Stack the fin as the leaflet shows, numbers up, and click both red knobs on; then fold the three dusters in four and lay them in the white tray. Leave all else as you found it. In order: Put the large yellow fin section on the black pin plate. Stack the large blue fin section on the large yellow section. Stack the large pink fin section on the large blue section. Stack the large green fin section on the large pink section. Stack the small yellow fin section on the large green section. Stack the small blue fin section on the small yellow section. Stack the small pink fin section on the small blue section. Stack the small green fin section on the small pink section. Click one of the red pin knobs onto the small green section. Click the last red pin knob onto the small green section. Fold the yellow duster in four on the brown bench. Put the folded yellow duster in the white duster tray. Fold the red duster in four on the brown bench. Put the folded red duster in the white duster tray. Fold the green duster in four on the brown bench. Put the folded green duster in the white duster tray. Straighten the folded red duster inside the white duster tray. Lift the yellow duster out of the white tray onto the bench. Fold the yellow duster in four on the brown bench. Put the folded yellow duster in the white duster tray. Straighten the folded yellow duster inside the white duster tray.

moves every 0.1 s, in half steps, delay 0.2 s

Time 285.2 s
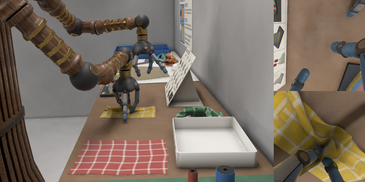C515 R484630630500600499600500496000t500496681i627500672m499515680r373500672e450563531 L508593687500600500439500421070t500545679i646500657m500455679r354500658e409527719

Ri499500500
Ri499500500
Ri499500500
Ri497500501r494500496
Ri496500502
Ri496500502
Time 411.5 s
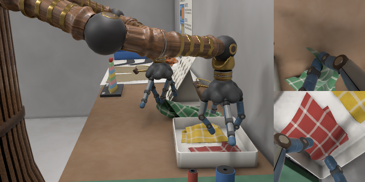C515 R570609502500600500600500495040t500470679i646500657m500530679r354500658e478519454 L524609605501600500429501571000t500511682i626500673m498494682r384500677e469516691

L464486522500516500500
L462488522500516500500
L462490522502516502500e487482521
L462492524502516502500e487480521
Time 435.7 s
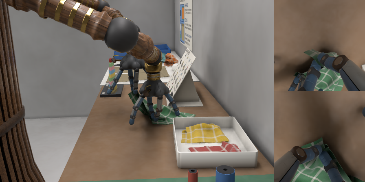C515 R517626588500600500462500592000t500494680i616500677m500512678r385500677e487523493 L494601624500600500470500595000t500508681i627500673m497491683r384500677e449502713

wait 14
R498494500502498500500
R498492500502496500500 L496498500500496498500
R498486500502494500500 L494498500500492498500
R498480502502490500500 L492498501498490500500
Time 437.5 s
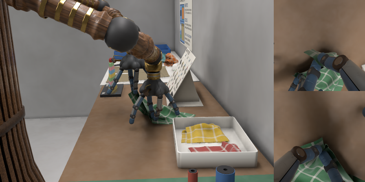C515 R517625588500600500461500592000t500494680i616500677m500512678r385500677e487523493 L494601624500600500470500595000t500508681i627500673m497491683r384500677e449502713

R500472504502486502500e510480505 L492496503498486500500
R500466506502484502500 L490496505498482498500
R501462508504480502500 L486498505498480498500
R499462508504478502500 L483498507498478498500e477506510
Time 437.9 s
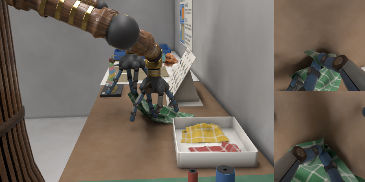C515 R517621589499600501454498589000t500494680i616500677m500512678r385500677e488520492 L493601625500600499462501593000t500508681i627500673m497491683r384500677e446504715

R497462512502480502500 L482496507498476498500e473510510
R497466518502480502500 L482496507498474498500e469514512
R495470522504478502500 L478496507498476498500
R496474524504478502500 L475496510498476498500
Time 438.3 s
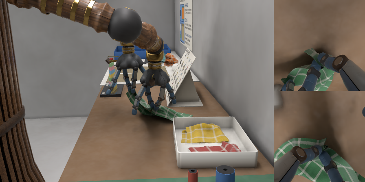C515 R518613592498600503441496581000t500494679i616500677m500512678r385500677e490516492 L490601627502600497447503585000t500508681i627500673m497491683r384500677e440506717

R494476530502478502500 L471496510498476498500
R492478534500478502500 L467496508498476500500
R490480533502480502500 L467498510498476500500
R488484535502480500500 L465498510500478498500
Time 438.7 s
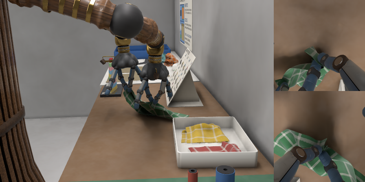C515 R517607598495600505428493569000t500494679i616500677m500512679r385500677e491513497 L485600629505600496432506573000t500508681i627500673m497491683r384500677e431509720

R490484535502478500500e503486540 L465496508500478498500
R490484535502478502500 L465496508498476500500
R490484535502478500500 L465496508500476500500
R489486537502478500500 L467496508500476498500
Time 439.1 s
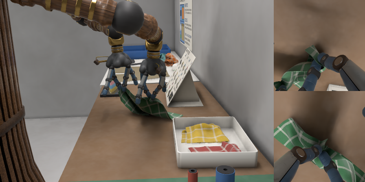C515 R515603606493600504417492556000t500494679i616500677m499512679r385500677e492510505 L478600631506600496419508559000t500508681i627500673m497491683r384500677e421512722

R489488537500478500500 L470496504500476498500
R490492535500478500500 L470496504500476500500
R487492537500478500500 L472496502500476500500
R487494539500478500500 L474498502500476500500
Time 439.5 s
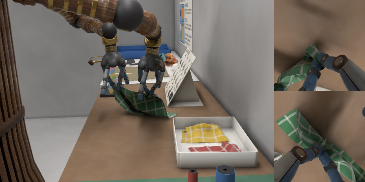C515 R513601615492600504409491541000t500494679i616500677m499512679r385500677e492508514 L471599634508600497410509542000t500508681i627500673m497491683r384500677e412516724

R487494539502476500500e493490550 L474498502500476500500
R487494537502478498500 L476498502502474500500
R490494533500480498500 L478496501502478500500
R490494531500480500500 L480496499500482500500
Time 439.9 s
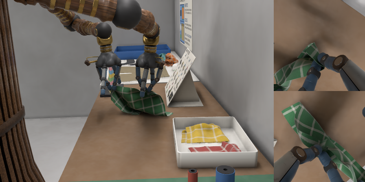C515 R511600624490600502403490523000t500494679i616500677m499512679r385500677e490507524 L465599635509600498403509524000t500508681i627500673m497491683r384500677e403520723

R490494525502484500500 L484498499500484500500
R493496520502488498500 L488498499500488500500
R495498512500492498500 L492498497500494500500
R496498506500496500500 L494498498500496500500
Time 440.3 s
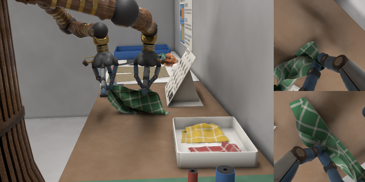C515 R509599631490600501401490509000t500494679i616500677m498512679r385500677e489506532 L462599635509600500401509509000t500508681i627500673m497491683r384500677e398523722

hold
hold
hold
hold
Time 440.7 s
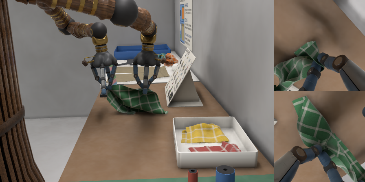C515 R509599633490600500401490505000t500494679i616500677m498512679r385500677e488506534 L461599635509600500401509505000t500508681i627500673m497491683r384500677e397524722

R498496498
R498492498 L498494500
R498482498e499482508 L498482500e504482502
R498468498e497468508 L496470498e506468500
R498456498e497462508 L496460496e504460500
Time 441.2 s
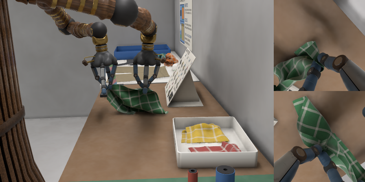C515 R509598633490600501401490505000t500494679i616500677m498512679r385500677e488506534 L461598635509600500401509505000t500508681i627500673m497491683r384500677e397524722

R496454498e498462506 L496452498e504460500
R496460498e498466506 L498458498e502464500
R496464498e495468508 L498464498e502466500
R498464498e495468508 L498466498e502464500
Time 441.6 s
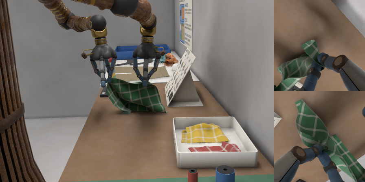C515 R509589633491600501401491505000t500494679i616500677m498512679r385500677e488497534 L460588635509600500401509505000t500508681i627500673m497491683r384500677e398516722

R498462498e497466508 L498464498e502464500
R496466498e497468508 L498466498e500466498
R496464498e495466508 L498464498e500464498
R498460498e497464508 L498460498e500460500
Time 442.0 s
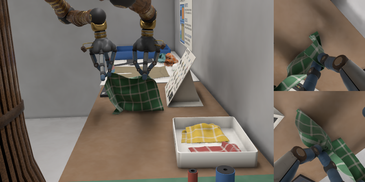C515 R509581634490600501401490505000t500494679i616500677m498512679r385500677e488490534 L461581635509600500401509505000t500508681i627500673m497491683r384500677e398508722

R498458498e497462508 L498460498e502460500
R496460498e497464508 L498462498e500462500
R498462498e495466508 L498464498e500462500
R498462498e497464508 L496462498e500462500
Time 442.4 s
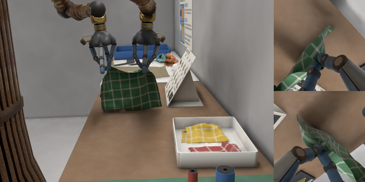C515 R509572634490600501401490505000t500494679i616500677m498512679r385500677e488481534 L461572635509600500401509505000t500508681i627500673m497491683r384500677e398500722

R496464498e497466508 L496462498e500464500
R496464498e498468506 L498464498e500464500
R498468496e495470508 L498470498e500466498
R498480496e495476510 L498480498e498472498
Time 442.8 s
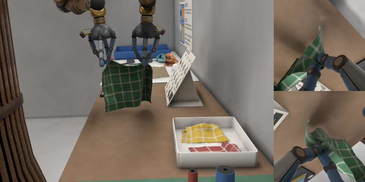C515 R509565634490600501401490505000t500494679i616500677m498512679r385500677e488473534 L461564635509600500401509505000t500508681i627500673m497491683r384500677e398492722

hold
hold
hold
hold
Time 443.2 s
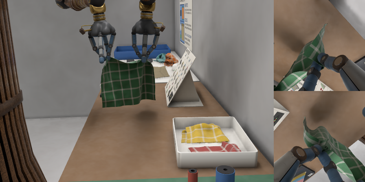C515 R508562633490600500401490505000t500494679i616500677m498512679r385500677e488468534 L461561635509600500401509505000t500508681i627500673m497491683r384500677e397486722

L496498498
hold
hold
hold
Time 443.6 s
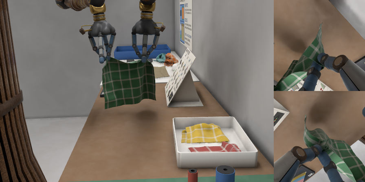C515 R509561633490600501401490505000t500494679i616500677m498512679r385500677e488468534 L461561635509600500401509505000t500508681i627500673m497491683r384500677e397487722

hold
hold
hold
hold
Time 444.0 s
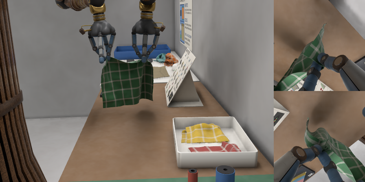C515 R509561633490600501401490505000t500494679i616500677m498512679r385500677e488468534 L461561635509600500401509505000t500508681i627500673m497491683r384500677e397487722

hold
hold
hold
hold
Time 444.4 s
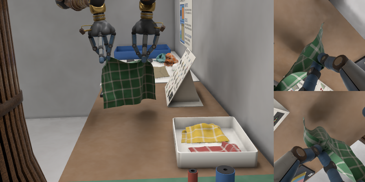C515 R509561633490600501401490505000t500494679i616500677m498512679r385500677e488468534 L461561635509600500401509505000t500509681i627500673m497491683r384500677e397487722

hold
hold
hold
hold
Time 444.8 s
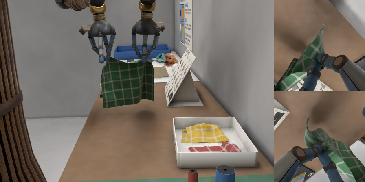C515 R509561633490600501401490505000t500494679i616500677m498512679r385500677e488468534 L461561635509600500401509505000t500509681i627500673m497491683r384500677e397487722

hold
hold
hold
hold
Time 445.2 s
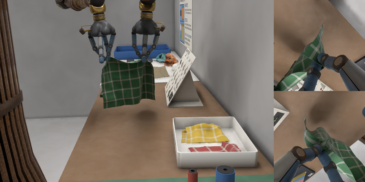C515 R509561633490600501401490505000t500494679i616500677m498512679r385500677e488468534 L461561635509600500401509505000t500509681i627500673m497491683r384500677e397487722

hold
hold
hold
hold
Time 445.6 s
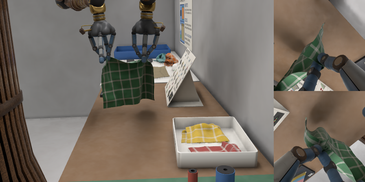C515 R509561633490600501401490505000t500494679i616500677m498512679r385500677e488468534 L461561635509600500401509505000t500509681i627500673m497491683r384500677e397487722

hold
hold
hold
hold
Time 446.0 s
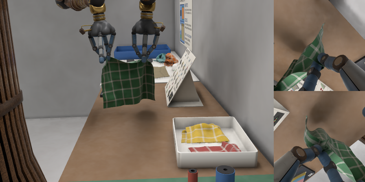C515 R509561633490600501401490505000t500494679i616500677m498512679r385500677e488468534 L461561635509600500401509505000t500509681i627500673m497491683r384500677e397487722

hold
hold
hold
hold
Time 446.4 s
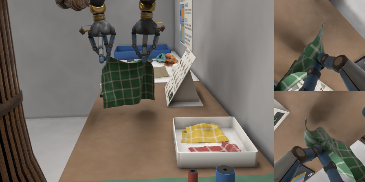C515 R509561633490600501401490505000t500494679i616500677m498512679r385500677e488468534 L461561635509600500401509505000t500509681i627500673m497491683r384500677e397487722

hold
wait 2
L496500496
R496502496 L496502496502502500500
R495506492 L496506494502504500500
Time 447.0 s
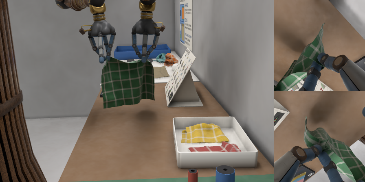C515 R509561633490600501401490505000t500494679i616500677m498512679r385500677e488468534 L461561635509600500401509505000t500509681i627500673m497491683r384500677e397487722

R495510488 L495510490500506500500
R495514486500500498500 L493514485500508500500
R493518483 L491518483502510500500
R491520479 L491522479502512500500
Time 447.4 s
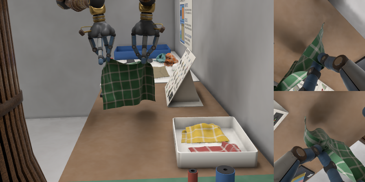C515 R508563632490600501401490505000t500494679i616500677m498512679r385500677e488469533 L460563634509600500401509508000t500509681i627500673m497491683r384500677e398487722

R492522475 L492524475500514500500
R492526471 L490526471500516500500
R494528468 L490528469502516500500
R492526467500498500500 L492528467502516500500
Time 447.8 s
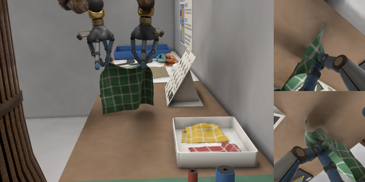C515 R507568628491600500401491505000t500494679i616500677m498512679r385500677e488472529 L459568630508600500402508517000t500509681i627500673m497491683r384500677e402489720

R492526465e501508480 L492526467502516500500
R494524466 L492524467500516498500
R494522466 L492524465500516500500
R494524464 L494524464502514500500
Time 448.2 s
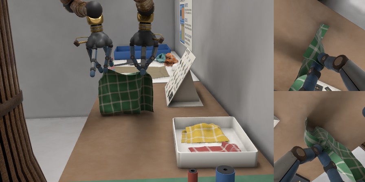C515 R506575621491600500400491504000t500494679i616500677m498512679r385500677e489475523 L457575624508600500405508530000t500509681i627500673m497491683r384500677e409493717

R495524462 L494524464502514500500
R495524462 L494524464500514498500
R494524464 L494522464500516498500
R494524466 L494524464502516500500
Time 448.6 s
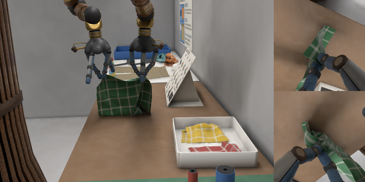C515 R505580614491600500400491504000t500494679i616500677m498512679r385500677e489478516 L456581616508600500409507541000t500509681i627500673m497491683r384500677e417497713

R496522464 L494524464502514500500
R494522464e500506476 L494524464500514500500
R494524464 L494524464500514500500
R494524464 L494522464500514500500
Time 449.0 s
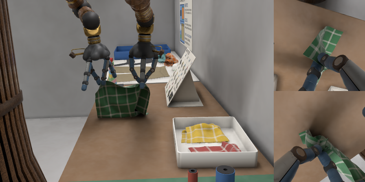C515 R505586606491600500400491504000t500494679i616500677m498512679r385500677e488482509 L456586608509600500414507551000t500509681i627500673m497491683r384500677e424502707

R494524464 L492524463502512500500
R494524464 L492524463502512500500
R496524464 L494524466500512498500
R496522464 L494524464500512498500
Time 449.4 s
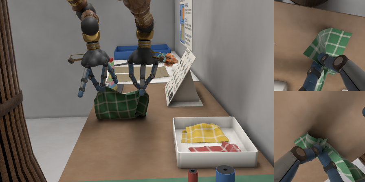C515 R504592598491600500400491504000t500494679i616500677m498512679r385500677e488484503 L455592600508600500420507560000t500509681i627500673m497491683r384500677e430507701

R494524464 L496524466500510500500
R494524466e495508478 L496522464500510500500
R496524464e495506478 L494524464500510500500
R496522464e493508478 L494524464500510500500
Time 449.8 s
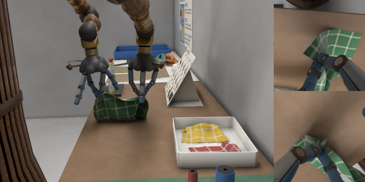C515 R503598590491600500400491504000t500494679i616500677m498512679r385500677e486487496 L454598593509600500426506567000t500509681i627500673m497491683r384500677e435511694

R494524464 L496524464502510498500
R496524464 L496524466502510498500
R494524464 L494524466500510500500
R494524464 L494524464500510500500
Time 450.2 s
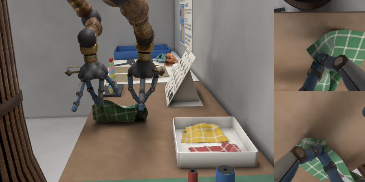C515 R503603583491600500400491504000t500494679i616500677m498512679r385500677e485489491 L454604585509600500431506573000t500509681i627500673m497491683r384500677e439516686

R494524466 L494524464500510500500
R496524464 L496524466500508500500
R496524464 L496522464500508500500
R496524464e493506480 L494522464500510498500
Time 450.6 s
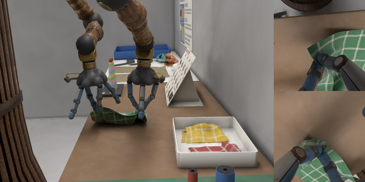C515 R502609575491600500400491504000t500494679i616500677m498512679r385500677e483492485 L453610577509600500437505578000t500509681i627500673m497491683r384500677e442520679

R494522466e493504480 L494524464500508498500
R496522464e492506477 L496522464500506500500
R496522464 L496522464500506500500
R497522462 L494522464
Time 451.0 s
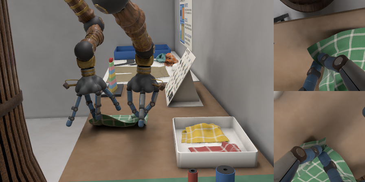C515 R502615567491600500400491504000t500494679i616500677m498512679r385500677e481493480 L452615569509600500442505582000t500509681i627500673m497491683r384500677e443524671

R497520462 L497520462500504498500
R497520462 L497520462
R497520462 L494520464498502500500
R496518466 L496518466
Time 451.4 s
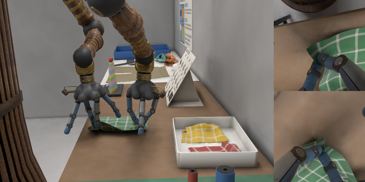C515 R501620559491600500400491504000t500494679i616500677m498512679r385500677e478495474 L452620561509600500446504584000t500509681i627500673m497491683r384500677e444529662

R498514470 L498516468
R496514472 L496514472
R496512476 L496510476
R497508482e496498494 L495508482
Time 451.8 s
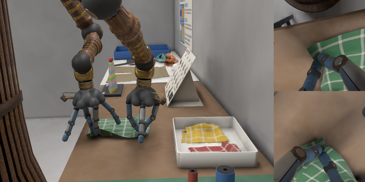C515 R501624551491600501400491504000t500494679i616500677m498512679r385500677e476497469 L451625553509600500446505584000t500509681i627500673m496491683r384500677e442533655

R499506486e498498496 L499506486e489508485
R499504490e498500498 L499504490
R496502494 L498502496
hold
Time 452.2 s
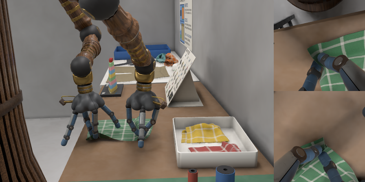C515 R501627546491600501400491504000t500494679i616500677m498512679r385500677e475497467 L451627549509600500446505584000t500509681i627500673m496491683r384500677e440535650

L498500500
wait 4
L498500502
hold
hold
hold
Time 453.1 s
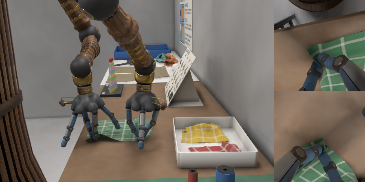C515 R501627546491600500400491504000t500494679i616500677m498512679r385500677e474497466 L451628548509600500446505584000t500509681i627500673m496491683r384500677e440535650

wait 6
R500500500t500521485i503500499m502471479r497500498 L498498498t500476483i505500497m504539474r497500499
R502502500t500499495i514500493m502493491r485500492 L496498494t500498493m504514489r486500492
R504502500t500474499i519500489m502520499r483500490 L496500494t500524500i512500491m504480496r483500490
R504500500t500468501i521500487m502530501r478500486 L496500494t500528499i509500493m504469498r474500483
R502500500t500472502i518500487m501532505r481500486 L497498492t500532502i508500494m503464499
R502502500t500485500i512500490m500517502 L495498492t500516499i510500492m500476500r488500491
